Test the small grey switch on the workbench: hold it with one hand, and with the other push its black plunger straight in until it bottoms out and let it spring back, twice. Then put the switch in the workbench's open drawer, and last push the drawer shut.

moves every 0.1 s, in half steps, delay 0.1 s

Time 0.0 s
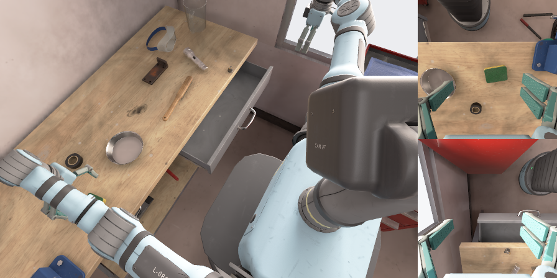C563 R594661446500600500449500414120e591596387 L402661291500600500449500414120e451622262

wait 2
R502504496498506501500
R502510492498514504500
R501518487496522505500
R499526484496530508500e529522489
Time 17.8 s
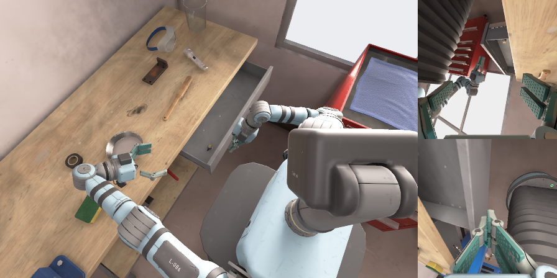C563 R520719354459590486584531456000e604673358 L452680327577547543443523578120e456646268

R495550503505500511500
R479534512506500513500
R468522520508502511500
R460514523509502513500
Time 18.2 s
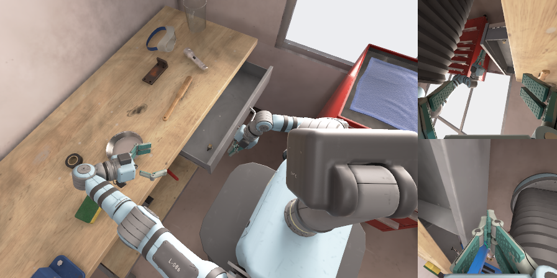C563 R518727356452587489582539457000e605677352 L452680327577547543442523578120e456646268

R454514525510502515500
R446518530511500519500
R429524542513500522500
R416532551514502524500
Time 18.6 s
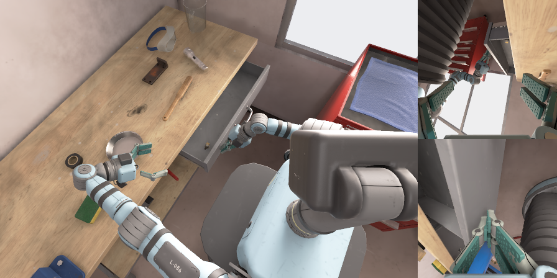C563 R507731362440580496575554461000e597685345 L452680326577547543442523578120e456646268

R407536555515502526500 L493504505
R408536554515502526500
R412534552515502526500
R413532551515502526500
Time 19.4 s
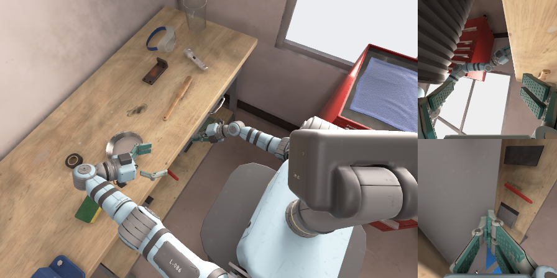C563 R475744381416554510550582473000e570694341 L452680327577547543442523578120e456646268

R475506517504504512500
R487504509503504508500
R500500500500500500510
R499500498500500500505
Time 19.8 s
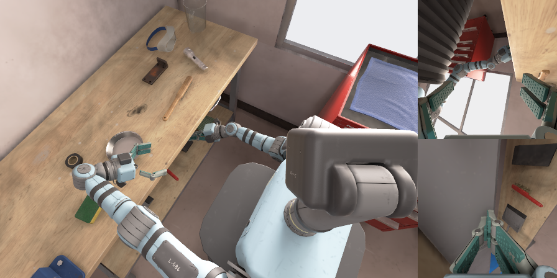C563 R471745383413548513544586474000e565694341 L452680327577547543442523578120e456646268

hold
hold
hold
R508500497
R518498490
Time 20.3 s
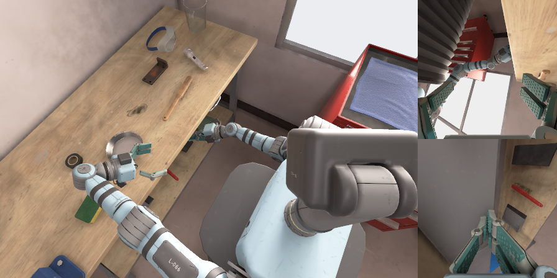C563 R471745383413548513544586474000e565694341 L452680327577547543442523578120e456646268

R535494480
R552492469499500498540
R561486462498500497540
R567482460494498492540
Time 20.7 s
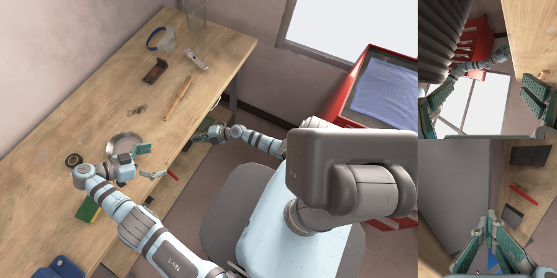C563 R480744378414550513545585474005e578694337 L452681327577547543443523578120e456646268

R566478459491498487540
R563476461490500485540
R545482471492500489540
R529488482493498493540
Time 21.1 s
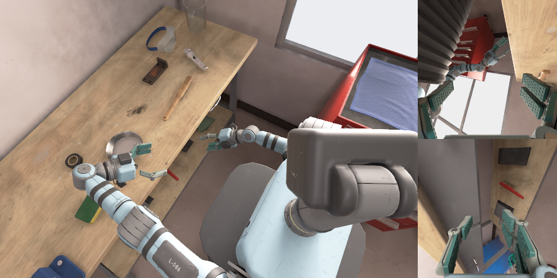C563 R494739370419558510553579469077e592691336 L452680327577547543443523578120e456646268

R513494491496498498533
hold
R500500500500500500500
R500500500
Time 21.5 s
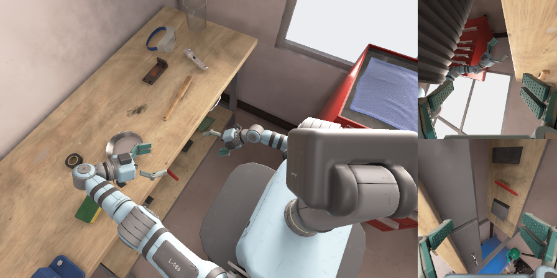C563 R496738369420560508555577468120e594690336 L452680327577547543442523578120e456646268

hold
hold
hold
hold
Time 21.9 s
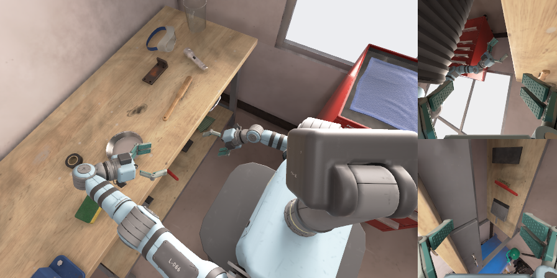C563 R496738369421560508555577468120e594690336 L452680327577547543442523578120e456646268

hold
hold
hold
hold
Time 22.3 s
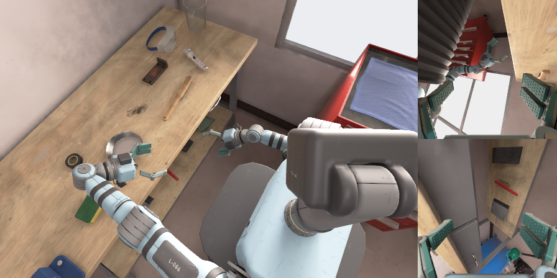C563 R496738369421560508555577468120e594690336 L452680327577547543442523578120e456646268

done
